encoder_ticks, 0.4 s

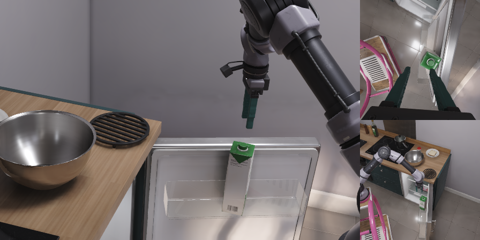R joints 73 50 -44 94 25 62 55, 99 -700 994, 0 0 -100, -40 -92 0, 46. Camera 1046 420 1821, -47 -73 -50, -86 50 8
2874,2618,1550,3123,2332,2754,2669,46

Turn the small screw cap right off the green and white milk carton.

2865,2776,1446,3034,2479,2836,3101,46
